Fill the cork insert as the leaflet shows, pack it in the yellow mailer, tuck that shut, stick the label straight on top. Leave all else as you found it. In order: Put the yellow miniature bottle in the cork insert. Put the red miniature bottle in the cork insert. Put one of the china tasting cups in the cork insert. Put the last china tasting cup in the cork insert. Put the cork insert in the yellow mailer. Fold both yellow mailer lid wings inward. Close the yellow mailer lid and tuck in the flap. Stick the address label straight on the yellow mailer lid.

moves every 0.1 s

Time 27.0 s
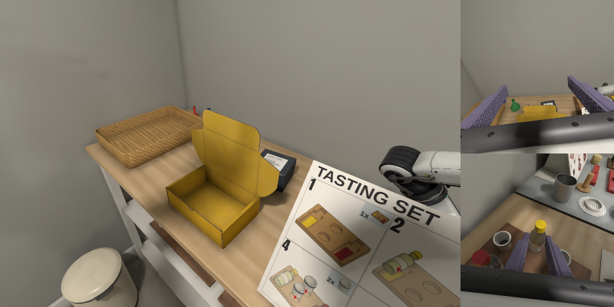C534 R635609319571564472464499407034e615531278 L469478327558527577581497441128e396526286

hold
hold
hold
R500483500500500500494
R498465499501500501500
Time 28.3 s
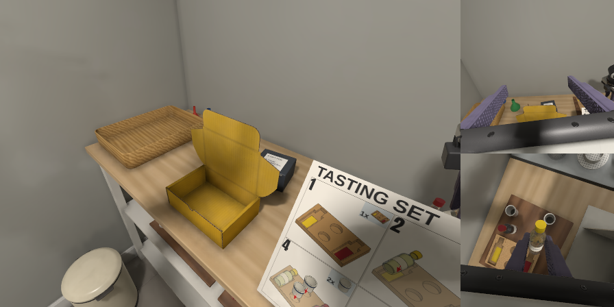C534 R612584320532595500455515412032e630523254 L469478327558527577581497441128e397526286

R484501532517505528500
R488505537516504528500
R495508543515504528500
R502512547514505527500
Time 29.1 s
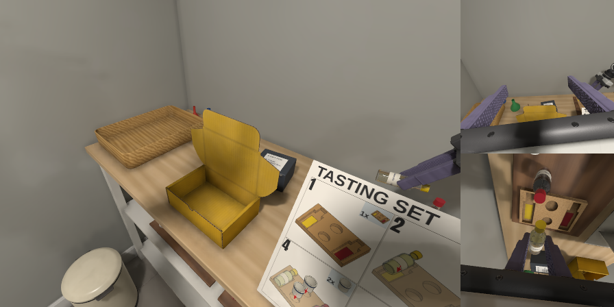C534 R610592357458582539435503424032e631535256 L469478327558527577581497441128e397526286

R511513527505502509500
R504505510502502503500
R500500501501501500500
hold
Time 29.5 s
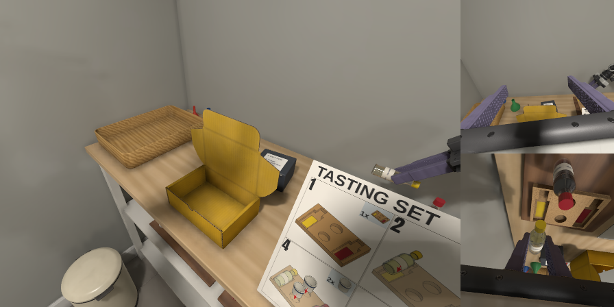C534 R613595364452577543433500426032e629538262 L469478327558527577581497441128e397526286

hold
hold
R500500500
Re499495501
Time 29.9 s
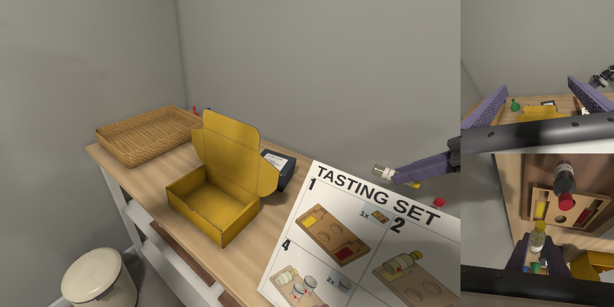C534 R613595364452577543433500426032e629538262 L469478327558527577581497441128e397526286

Re499492502
Re498488502
hold
Re498490502
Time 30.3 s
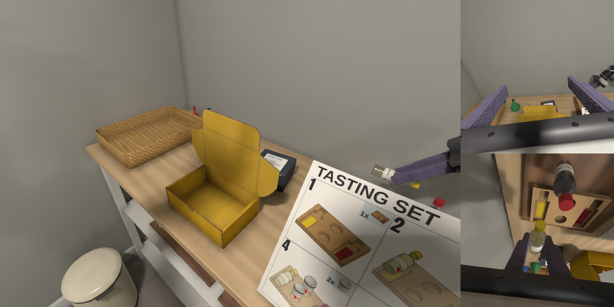C534 R613595364452577543433500426032e628534262 L469478327558527577581497441128e397526286

Re497488503
hold
Re498494502
hold
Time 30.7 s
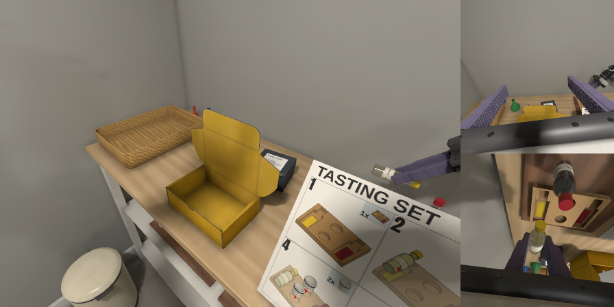C534 R613595364452577543433500426032e627530263 L469478327558527577581497441128e397526286

hold
hold
R501515499e502511501
R501530499
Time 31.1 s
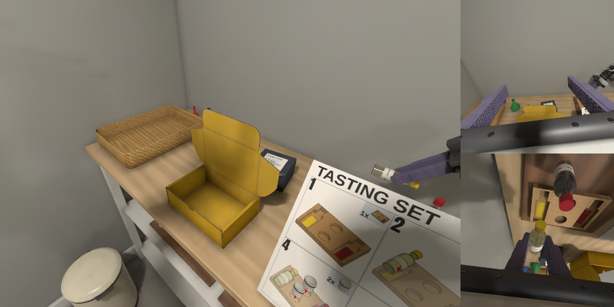C534 R613598364452577543433500425032e627532264 L469478327558527577581497441128e397526286

R502537499
R501533499
R500520499
R500506500
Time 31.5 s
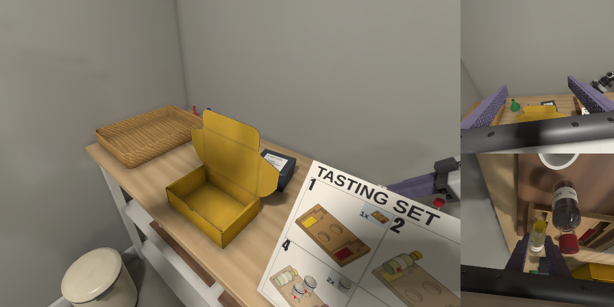C534 R613611363452577543433500426032e627538265 L469478327558527577581497441128e396526286

R501500500
hold
R500501500
R501506499
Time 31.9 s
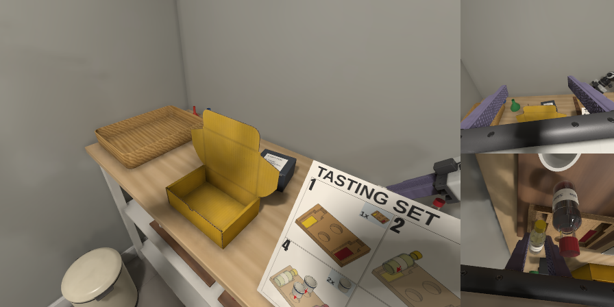C534 R613612363452577543433500426032e627538265 L469478327558527577581497441128e396526286

R501511499
R500509500
R499504501
R498502501
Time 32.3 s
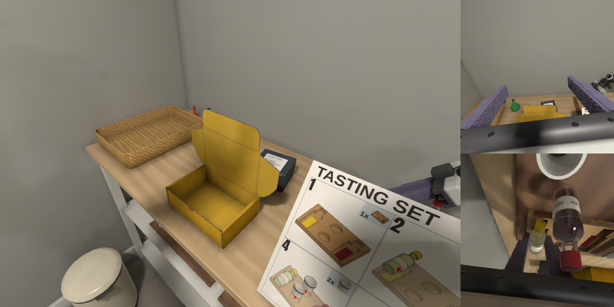C534 R613615363452577543433500426032e626540265 L469478327558527577581497441128e396526286

R498502501499500500500
R499502501
R500503501500500500513
hold
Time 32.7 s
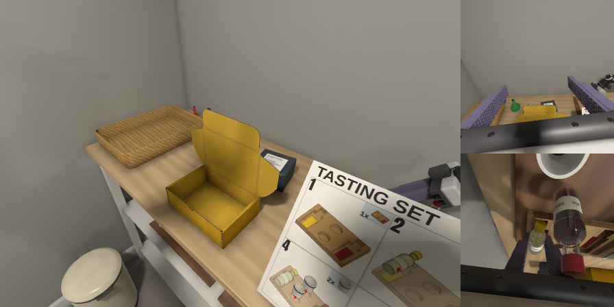C534 R613616364452577543433500426032e626540267 L469478327558527577581497441128e396526286

R500500500
hold
hold
hold
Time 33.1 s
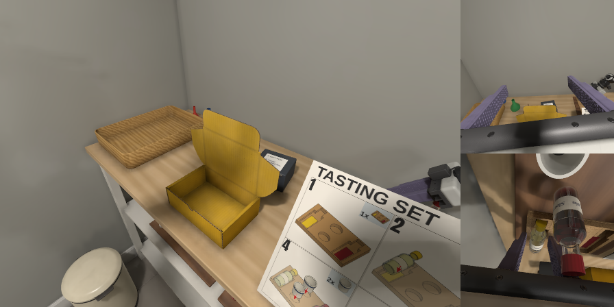C534 R613616364452577543433500426045e626540266 L469478327558527577581497441128e396526286

hold
hold
R504482496
R507464492501497498513
R508456487506489494500
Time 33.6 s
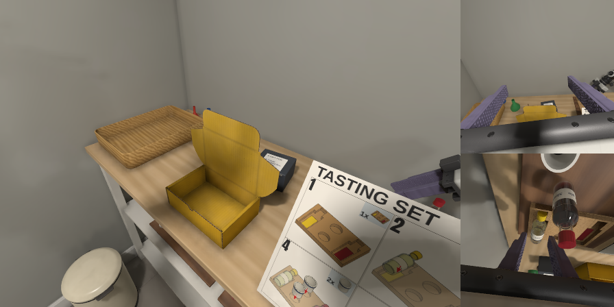C534 R615606362453577543436503423045e627537263 L469478327558527577581497441128e396526286

R507458484509480490500
R506460484511475487500
R505462484513473486500
R505464483513472486500
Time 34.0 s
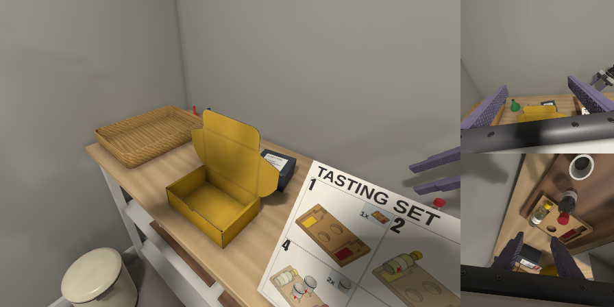C534 R618589354453579539471528409058e631532256 L469478327558527577581497441128e397526286

R506465483513473486500
R506465483513473486500
R507466482512472486500
R509468480512472486500
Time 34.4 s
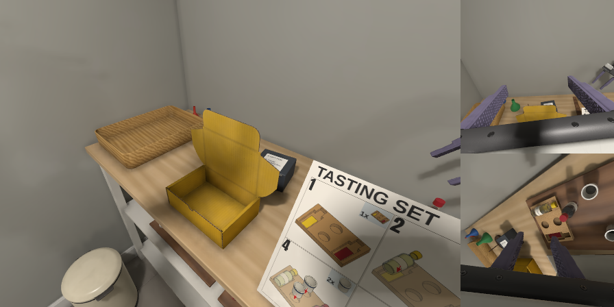C534 R621574347454582536517547414058e633529251 L469478327558527577581497441128e397526286

R511470479513472487500e502492487
R513473476513472487500
R516476474513472487500
R520481470513472488500
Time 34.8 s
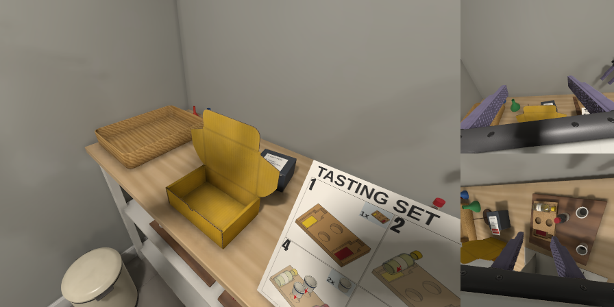C534 R627562336456583534559555441058e634527245 L469478327558527577581497441128e397526286

R523486468513472489500
R523493470514472489500
R522500476515472490500
R518508485516472491500
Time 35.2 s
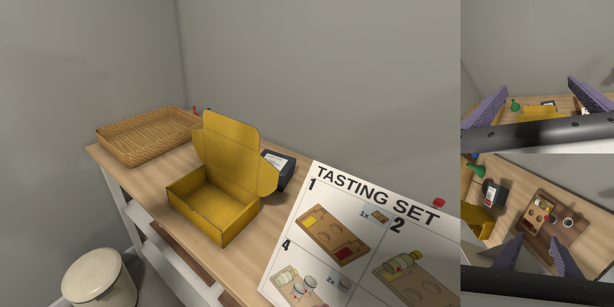C534 R637560324455582534584552484058e637530238 L469478327558527577581497441128e397526286

R515515493517472491500
R512520500518472492500
R509524506519473494500
R507529510520474494500
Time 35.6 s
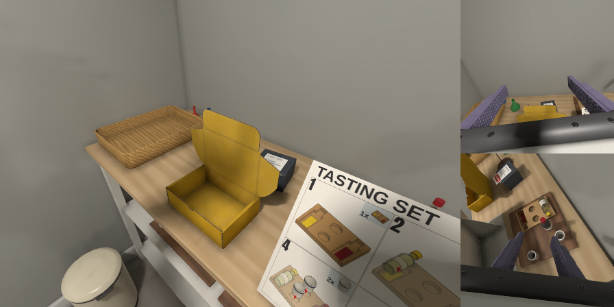C534 R642570325449577537585541533058e637533238 L469478327558527577581497441128e397526286

R506532511520474494500
R505537511521475494500
R503542511523476494500
R500547511523478495500
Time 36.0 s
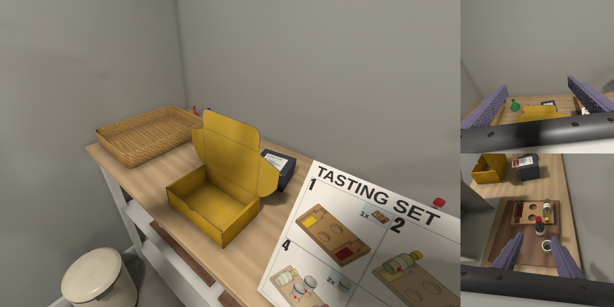C534 R643587329440569540568517572058e636537243 L469478327558527577581497441128e397526286

R495548512521481495500
R486544516514487496500
R479535517507494498500e497509510
R485520511503498499500e499502505
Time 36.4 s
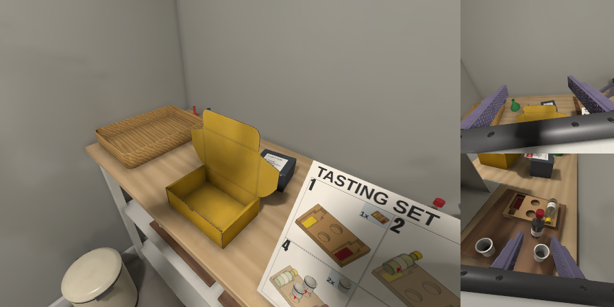C534 R637604336436564542555501583058e634544251 L469478327558527577581497441128e396526286

R495506503
hold
hold
R490507507
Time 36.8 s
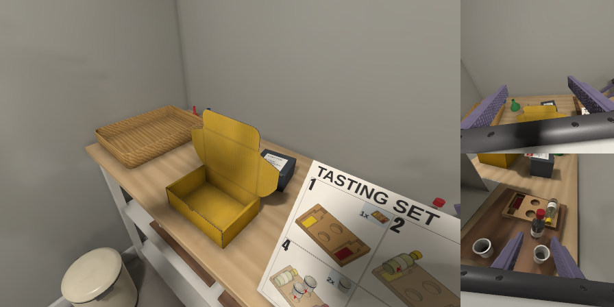C534 R636605336436564543555500583058e634543251 L469478327558527577581497441128e396526286

R480514513499499499500
R476513514
R480507513
R489503507
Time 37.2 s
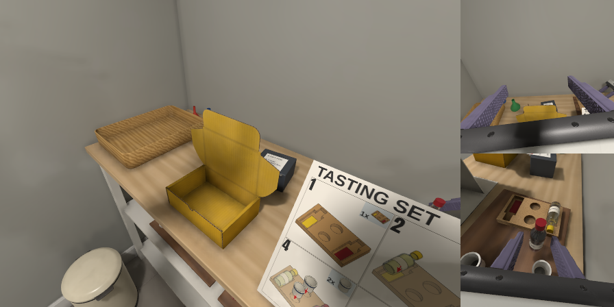C534 R627609342436565541554500584058e633544252 L469478327558527577581497441128e397526286

R496501502
hold
R500499500500500500494
hold
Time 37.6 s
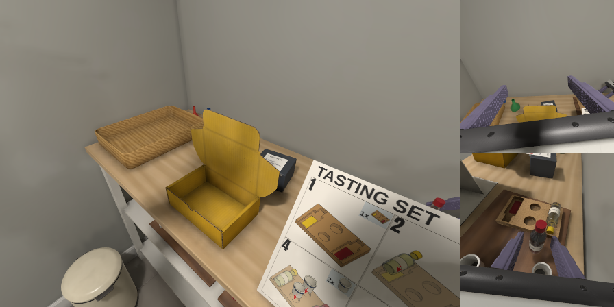C534 R627609342436565541554500584058e633544252 L469478327558527577581497441128e397526286

R500500500
R500500500500500500494
hold
R500500500500500500494
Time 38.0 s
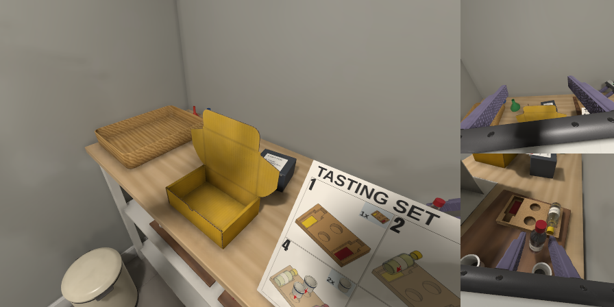C534 R627609342436565541554500584042e633544252 L469478327558527577581497441128e397526286

hold
R500500500500500500494
hold
R500500500500500500494
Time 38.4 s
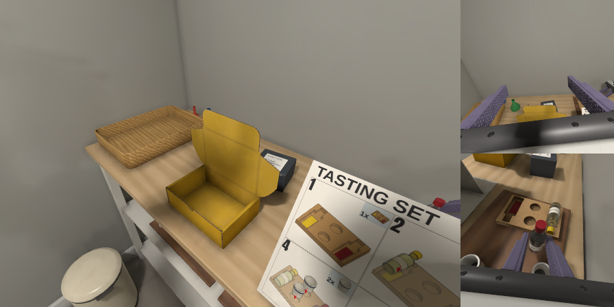C534 R627609342436565541555500584032e633544252 L469478327558527577581497441128e397526286

hold
R500500500500500500494
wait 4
R500482500
R500463500499502501500
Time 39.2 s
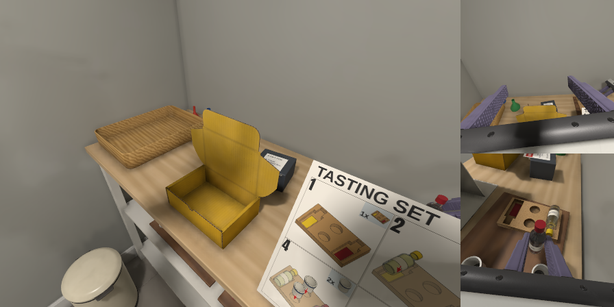C534 R627607342436565541555500584032e633543251 L469478327558527577581497441128e396526286

R496452500494508504500
R491450500487514508500
R489453500482519511500
R488458499480522513500
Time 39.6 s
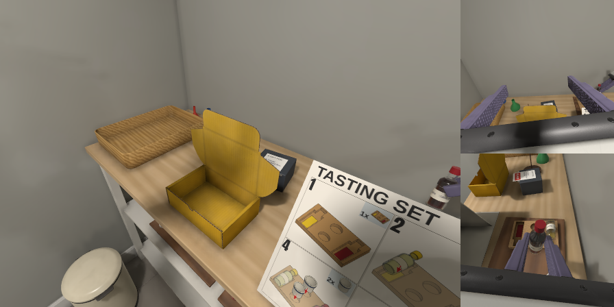C534 R623584342438566542571524566032e636537245 L469478327558527577581497441128e397526286

R488465499479523514500
R488470499479523514500
R487476500480524513500
R487480500480524513500e501494495
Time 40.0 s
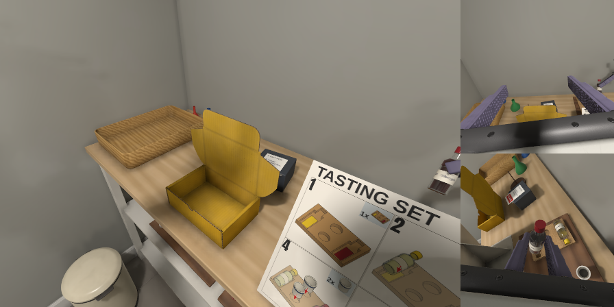C534 R618572342441568543580554526032e636534242 L469478327558527577581497441128e397526286

R487485500480524514500e500492495
R487490500480524514500e500494495
R488493499480524513500e501499496
R488496499480524513500
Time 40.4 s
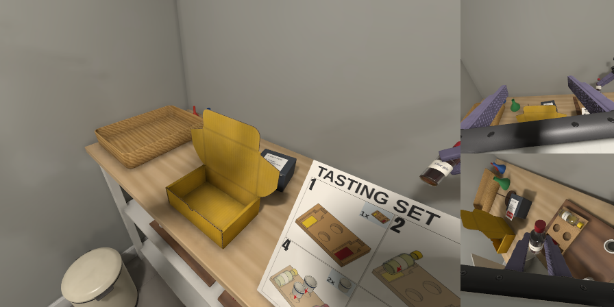C534 R612567342443569543569570480032e637532240 L469478327558527577581497441128e397526286

R488499499480524514500
R487500500481524514500
R487502500481525513500
R488505499481525513500
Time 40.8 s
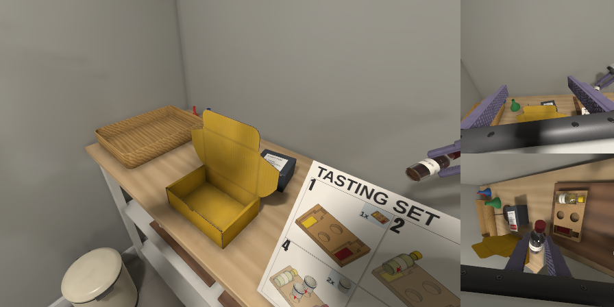C534 R607568342445571544539568438032e637533238 L469478327558527577581497441128e396527286

R488508499482525514500
R488511499482525514500
R488515500481525513500
R488519500481525513500
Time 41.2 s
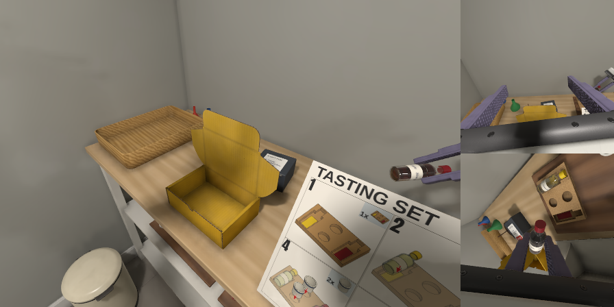C534 R601574341447573544499551414032e637534237 L469478327558527577581497441128e396527286

R487523499482525513500
R488528499483526513500
R488535499483526514500
R488539499483525514500
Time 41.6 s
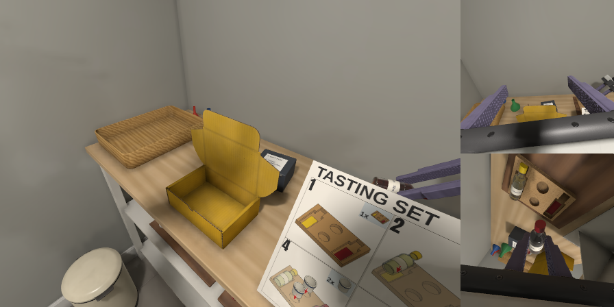C534 R596588341450574544457523413032e638536236 L469478327558527577581497441128e396527286

R489544499484524512500
R490545499486522511500
R494545498491514507500
R499541498496506503500e500508507
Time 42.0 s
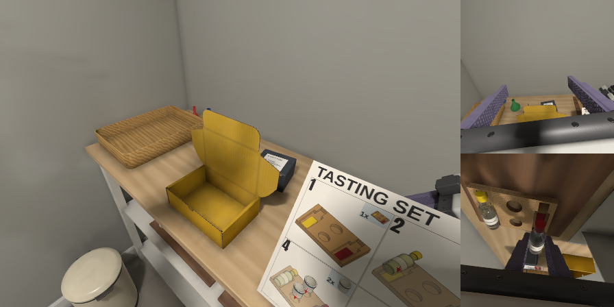C534 R593607341452576544434501425032e637538238 L469478327558527577581497441128e396526286

R501526499498502501500
hold
hold
hold
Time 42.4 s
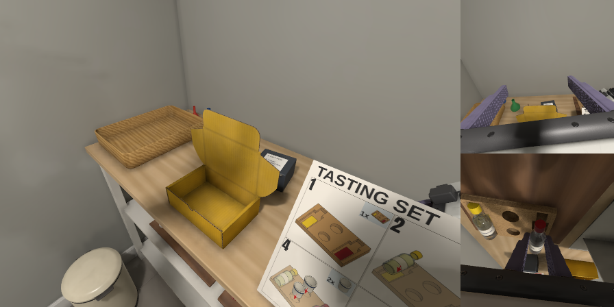C534 R593611341452576544433500426032e637539240 L469478327558527577581497441128e397526286

R499507499500501500500
R499512498
R499510499500501500500
R499504501
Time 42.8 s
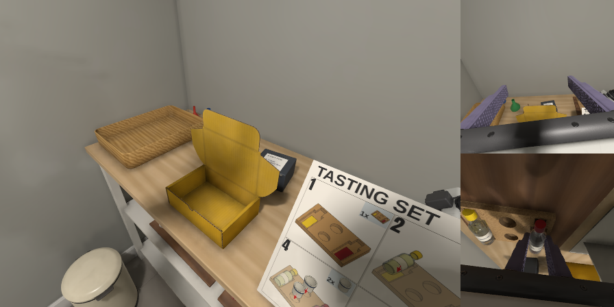C534 R592615340453576544432500427032e637540240 L469478327558527577581497441128e396526286

R498502502
R498501502
R499502501
R500503500500500500513
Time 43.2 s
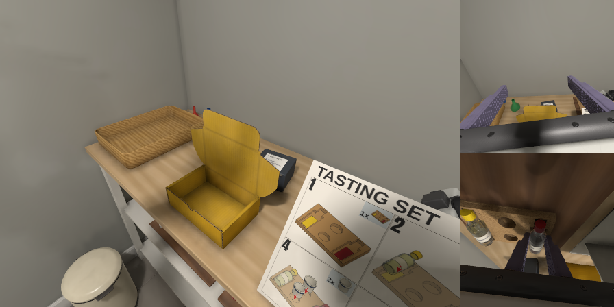C534 R592616341453576544432500427032e637539241 L469478327558527577581497441128e397526286

hold
hold
hold
hold
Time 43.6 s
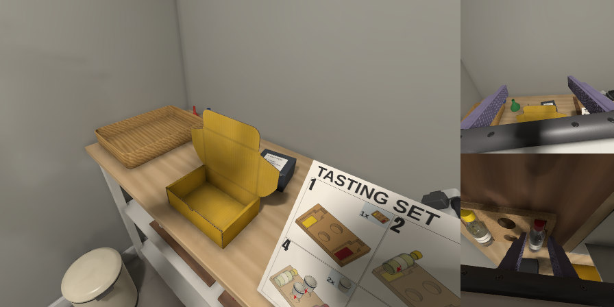C534 R592616341453576544432500427045e637540241 L469478327558527577581497441128e397526286

hold
R503482497500500499500
R506464495498499496517
R506458499494497487500
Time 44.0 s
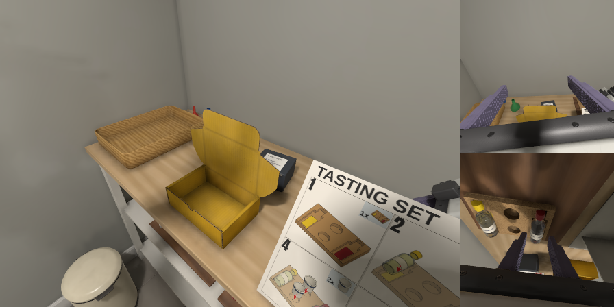C534 R593609340454578543432501427045e637539238 L469478327558527577581497441128e396526286

R507460504490495477500
R514459502488494473500
R524457493486494473500
R532462479486493474500
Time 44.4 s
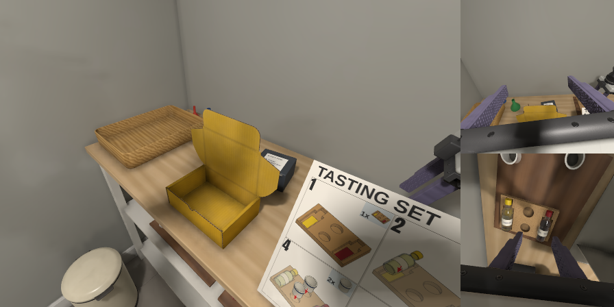C534 R601589338487596524443512419062e633528249 L469478327558527577581497441128e397526286

R535471468486492475500e492477508
R531494459484489475500
R526514454482486475500
R523525453480486475500
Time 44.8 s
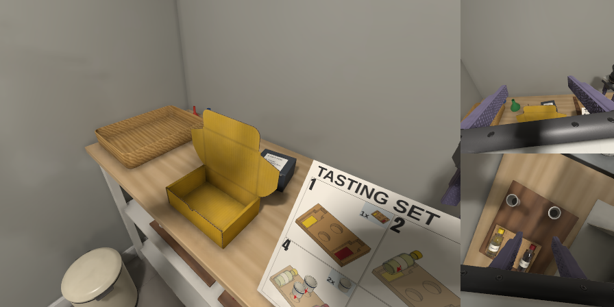C534 R614588320521598502462510408062e632523250 L469478327558527577581497441128e397526286

R521528457481488477500
R517535470486492484500
R513539484493496492500
R508527493497498497500
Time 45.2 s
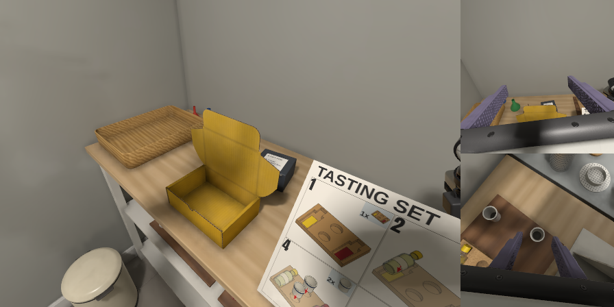C534 R620602310540591490473501404062e631526253 L469478327558527577581497441128e397526286

hold
hold
hold
hold
hold
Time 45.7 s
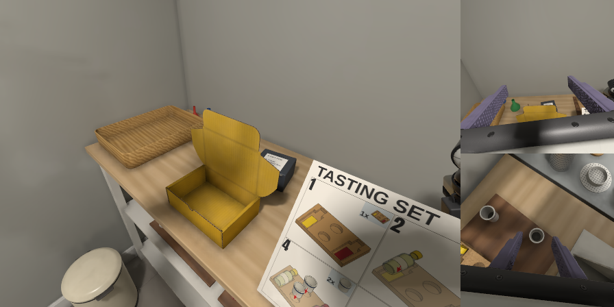C534 R621604309541591489474501404062e631526253 L469478327558527577581497441128e397526286

R504513499e502511500
R508525499e504517498
R510528498e503515498
R508523498e502510498
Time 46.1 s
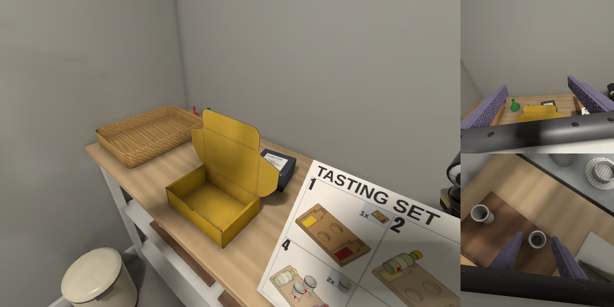C534 R624613308541591489473500404062e632531253 L469478327558527577581497441128e396526286

R504513498500500500500e502508498
R501504499e501504499
hold
R500500501500500500497
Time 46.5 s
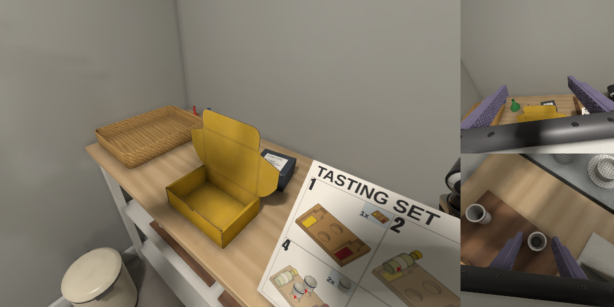C534 R625616308541591489473500404062e633534253 L469478327558527577581497441128e397526286

hold
R500500500
hold
hold
